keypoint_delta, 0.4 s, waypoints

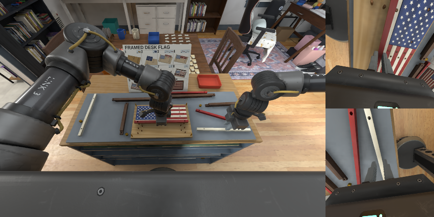R 344 568 269, 0 100 0, -1 0 -100, 19. L -8 564 299, 0 99 12, -2 -12 99, 12. Base. Head 0 56. Camera 636, 0 83 56, 100 0 0

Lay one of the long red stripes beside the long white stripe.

R500518500 L500508500500501489500498512
